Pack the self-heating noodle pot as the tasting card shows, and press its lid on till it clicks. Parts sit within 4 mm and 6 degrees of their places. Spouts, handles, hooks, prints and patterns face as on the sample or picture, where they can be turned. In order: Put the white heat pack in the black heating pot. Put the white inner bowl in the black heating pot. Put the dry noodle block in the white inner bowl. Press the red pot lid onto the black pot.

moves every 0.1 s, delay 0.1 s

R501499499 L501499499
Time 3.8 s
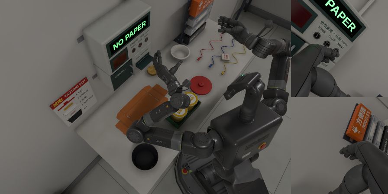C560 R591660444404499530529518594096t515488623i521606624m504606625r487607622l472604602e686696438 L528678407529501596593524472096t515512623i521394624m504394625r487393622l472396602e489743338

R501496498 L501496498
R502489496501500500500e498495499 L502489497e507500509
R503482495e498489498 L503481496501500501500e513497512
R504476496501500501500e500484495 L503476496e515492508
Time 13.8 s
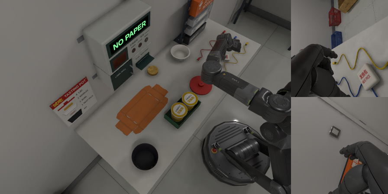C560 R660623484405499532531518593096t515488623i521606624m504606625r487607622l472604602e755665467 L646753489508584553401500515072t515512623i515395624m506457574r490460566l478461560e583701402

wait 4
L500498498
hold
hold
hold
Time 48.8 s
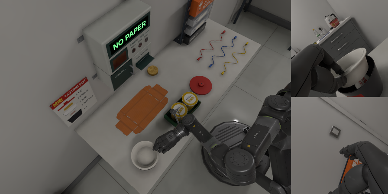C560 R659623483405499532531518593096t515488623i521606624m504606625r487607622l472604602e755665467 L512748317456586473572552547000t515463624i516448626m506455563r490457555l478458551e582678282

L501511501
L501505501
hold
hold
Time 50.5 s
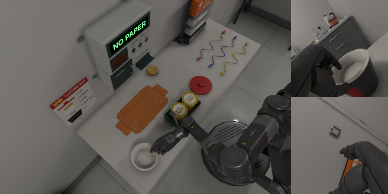C560 R659623483405499532531518593096t515488623i521606624m504606625r487607622l472604602e755665467 L512753318456586473572552547019t515477624i515430625m506457572r490459562l479460556e579679285

L501484501499500500500t500513500i500487500m500500502r500500502l500500502
L501481506498502500500t500517500i500484500r500500501
L501483513497505499500t500518500i500482500
L501488525495509498500t500519500i500482500
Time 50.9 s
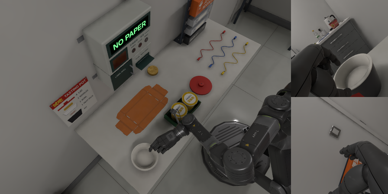C560 R659623483405498532531518593096t515488623i521606624m504606625r487607622l472604602e755665467 L512747319456585472573552544040t515492624i515416625m506457574r490460566l478461559e581678283

L502493536493513498500t500512500e491504508
L503497544492516498500
L503497548492516498500
L503498551492517497500
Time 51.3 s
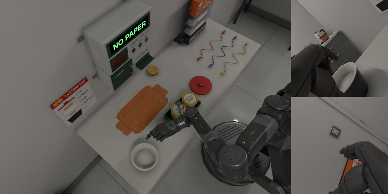C560 R659623483405499532531518593096t515488623i521606624m504606625r487607622l472604602e755666467 L512745335453584473581553523063t515506624i515400625m506457574r490460566l478460559e578679287

L503499552492517497500
L503500554491517497500
L503500554491516498500
L503500555492516498500
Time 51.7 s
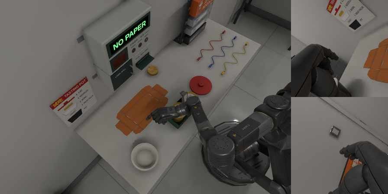C560 R659623483405499532531518593096t515488623i521606624m504606625r487607622l472604602e755666467 L513745357450583474586551496063t515506624i515400625m506457574r490460566l478460559e570682296

L503501554492516497500
L503501555492516497500
L503500554492516498500
L503501553493516498500
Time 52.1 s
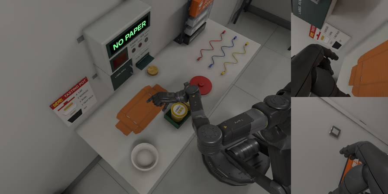C560 R659623484405499532531518593096t515488623i521606624m504606625r487607622l472604602e755665467 L514745381448582475584545469063t515506624i515400625m506457574r490460566l478460559e563688309

L503501554493516497500
L504501554492516497500e491507532
L504502554492516497500e492504535
L503502553492516498500
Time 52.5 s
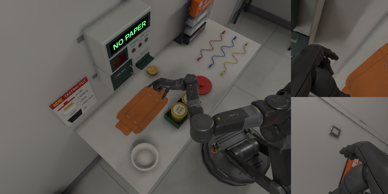C560 R659623484405499532531518593096t515488623i521606624m504606625r487607622l472604602e755665467 L515747405446581478576536445063t515506624i515400625m506457574r490460566l478460559e558692323

L503502553492516498500
L503502553493517497500
L503502552493517497500
L503503552492517498500
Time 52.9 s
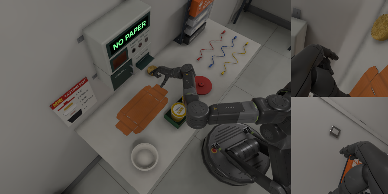C560 R659623484405499532531518593096t515488623i521606624m504606625r487607622l472604602e755665467 L516748428444581482561525425063t515506624i515400625m506457574r490460566l478460559e556694339

L503503551492517498500e503501539
L503504549492517497500e504498539
L503504547492517497500e506498538
L502505542492516497500e508500536
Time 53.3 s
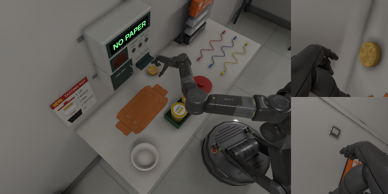C560 R659624484405499532531518593096t515488623i521606624m504606625r487607622l472604602e755665467 L517751450443581485541512409063t515506624i515400625m506457574r490460566l478460559e557695356

L501504536493515498500e509500533
L501506523494513498500e508500521
L501505512496510498500
L500502504
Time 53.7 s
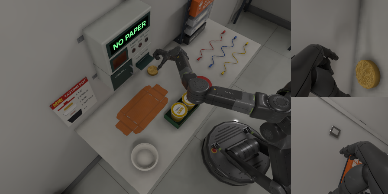C560 R659623484405499532531518593096t515488623i521606624m504606625r487607622l472604602e755665467 L517753464444582488521501402063t515506624i515400625m506457574r490460566l478460559e561695370

L500500500500501500500
hold
hold
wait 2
L502498498
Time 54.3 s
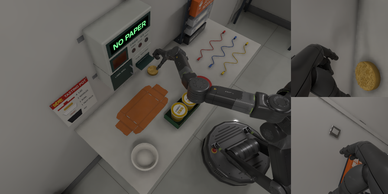C560 R659623484405499532531518593096t515488623i521606624m504606625r487607622l472604602e755665467 L517754465444582489519500402063t515506624i515400625m506457574r490460566l478460559e561695371

hold
L501498498
hold
hold
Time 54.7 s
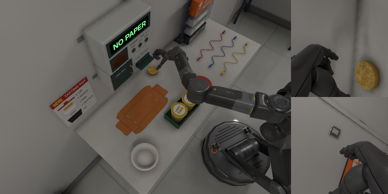C560 R659623484405499532531518593096t515488623i521606624m504606625r487607622l472604602e755665467 L517754464444582489519500402063t515506624i515400625m506457574r490460566l478460559e561695370

L499507500
L496517501
L494527501
L494531501
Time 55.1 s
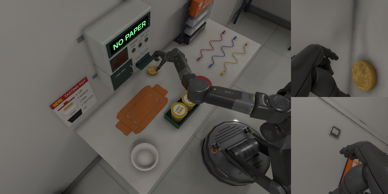C560 R659623484405499532531518593096t515488623i521606624m504606625r487607622l472604602e755665467 L515759464444582489519500402063t515506624i515400625m506457574r490460566l478460559e562696371

L495527500
L497518499
L498512498
L499510498
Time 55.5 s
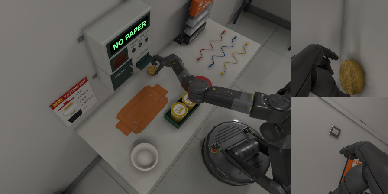C560 R659623484405499532531518593096t515488623i521606624m504606625r487607622l472604602e755665467 L513770465444582489519500402063t515506624i515400625m506457574r490460566l478460559e564702375

L500505499
hold
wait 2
L501499500t500495500i500505500
hold
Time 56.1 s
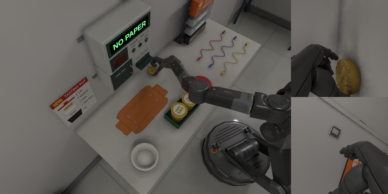C560 R659623484405499532531518593096t515488623i521606624m504606625r487607622l472604602e755665467 L513772464444582489519500402063t515506624i515400625m506457574r490460566l478460559e565704375

Lt500495500i500505500
L500499499t500495500i500504500
Lt500495500i500505500
Lt500495500
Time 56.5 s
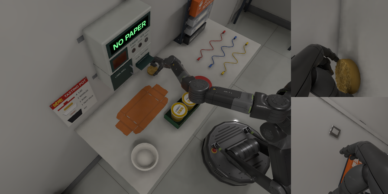C560 R659623484405499532531518593096t515488623i521606624m504606625r487607622l472604602e755665467 L512773464444582489519500402053t515500624i515407626m506457574r490460566l478460559e565704376

Lt500498500i500501500
Lt500496500i500504500m500500499
Lt500493501i500507501m500500497r500500497l500500498
Ll501500497
Lt500491500i500508500m500500497r500500497
Lt500492500m500500497r500500497l501499498
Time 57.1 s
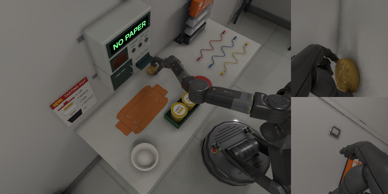C560 R659623484405499532531518593096t515488623i521606624m504606625r487607622l472604602e755665467 L512773464444582489519500402049t515497625i515410626m506457571r490460563l479460557e565704376

Lm500500497r500500497l500500498
Lm500500497l500500498
L501497499m500500497r500500497l500500498
L501489496
L501481492500498500500m500500497r500499498l500499498
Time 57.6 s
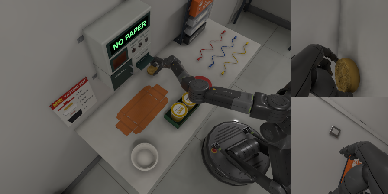C560 R659623484405499532531518593096t515488623i521606624m504606625r487607622l472604602e755665467 L513772464444582489519500402048t515496624i515410625m506457567r490460559l479460554e565704375

L499478478500495500500e488485480
L497480464500492500500
L496483453500490500500i501507501m500499499r499499499
L496485450500489500500
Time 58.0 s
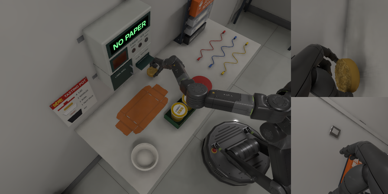C560 R659623484405499532531518593096t515488623i521606624m504606625r487607622l472604602e755665467 L511764453445582485527500404048t515496624i515411625m506457565r490459558l478459553e560699366

L496486447499489500500
L496488447499490500500
L496489447500491500500
L496489447500491500500
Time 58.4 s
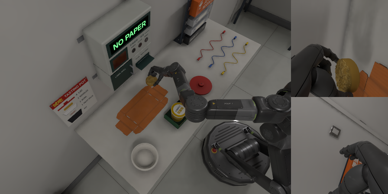C560 R659623484405499532531518593096t515488623i521606624m504606625r487607622l472604602e755665467 L509759430448582476541500409048t515496624i516411626m506456564r490459558l478459553e556695347

L496490447500490500500
L495491446499490500500
L495491447499491500500
L496490447500491500500
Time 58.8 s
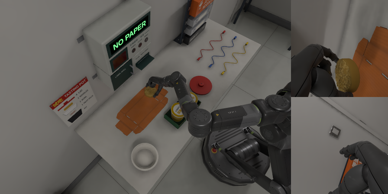C560 R659623484405499532531518593096t515488623i521606624m504606625r487607622l472604602e755665467 L507756407451582469554500416048t515496624i516411626m506456564r490459558l478459553e557692329

L496491446500491500500
L495491446500491500500
L495492447500491499500
L496492447499491499500
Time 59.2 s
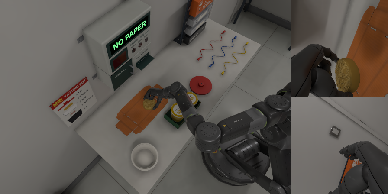C560 R659623484405499532531518593096t515488623i521606624m504606625r487607622l472604602e755665467 L505752383456582464564501424048t515496624i516411626m506456564r490459558l478459553e561688312

L496492447499491500500e517493467
L496492447500491500500e519497468
L495493447500491500500
L495494447500490500500
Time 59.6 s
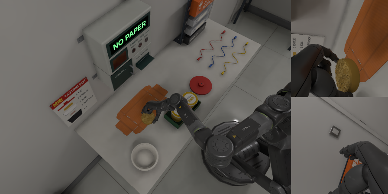C560 R659623484405499532531518593096t515488623i521606624m504606625r487607622l472604602e755665467 L503749360462582458574500433048t515496624i516411626m506456564r490459558l478459553e569685297

L495494446499490500500
L495493448499491500500
L495494447500490500500
L495495447500490500500
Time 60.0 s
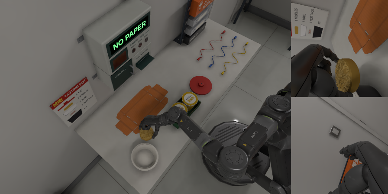C560 R659623483405499532531518593096t515488623i521606624m504606625r487607622l472604602e755665467 L501747337468582452583500444048t515496624i516411626m506456564r490459558l478459553e578681286

L495495449500490500500e518497484
L496496453500490500500
L497499464500490500500
L498500476499492500500
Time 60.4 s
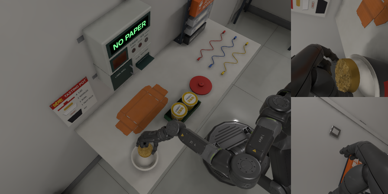C560 R659623483405498532531518593096t515488623i521606624m504606625r487607622l472604602e755665467 L499746315476582449590500457048t515496624i516411626m506456564r490459558l478459553e586679279

L499500490
L500499498
L500499501500499501500t501493500i499507500r500499500
hold
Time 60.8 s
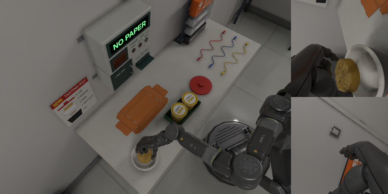C560 R659623483405499532531518593096t515488623i521606624m504606625r487607622l472604602e755665467 L498747310478582447593500462048t515496624i516411626m506456564r490459558l478459553e587679278

L501498501500500500500
L501498501
hold
hold
hold
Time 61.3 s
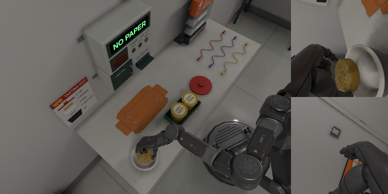C560 R659623483405499532531518593096t515488623i521606624m504606625r487607622l472604602e755665467 L498747310479582447593500463048t516496624i514411625m506456564r490458558l478459553e587679278

L500499502
L500499503
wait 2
Lt499492500i501507500
hold
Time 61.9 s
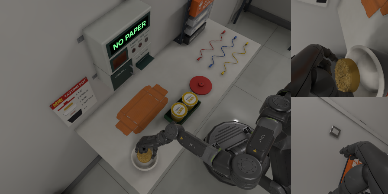C560 R659623483405499532531518593096t515488623i521606624m504606625r487607622l472604602e755665467 L498747311479582447593500463048t516496624i514411625m506456564r490458558l478459553e587679278

L501503501
L501510502
L501518502
L501523502
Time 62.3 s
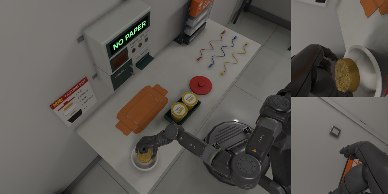C560 R659623483405498532531518593096t515488623i521606624m504606625r487607622l472604602e755665467 L498749311479582447593500463048t515496624i515411625m506456564r490458558l478459553e586679279

L501522502
L501516501
L501510501e497507502
L501508501
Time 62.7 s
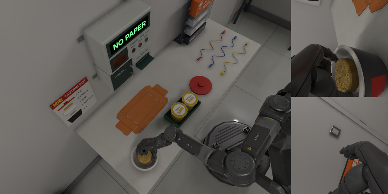C560 R659623483405499532531518593096t515488623i521606624m504606625r487607622l472604602e755665467 L498758311479582447593500463048t515496624i515411625m506456564r490458558l478459553e583681281

L501505501
hold
hold
hold
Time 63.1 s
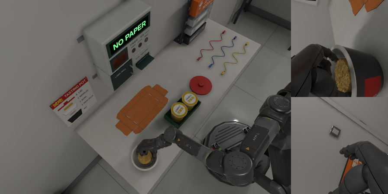C560 R659623483405499532531518593096t515488623i521606624m504606625r487607622l472604602e755665467 L498761311478582447593500463048t515496624i515411625m506456564r490458558l478459553e583683281

L500499500t500497500i501504500
L500500500t501500500i500501500
Lt500501500i500499500
Lt500501500i500498500
Lt500502500i500498500
Lt500503500i500497500
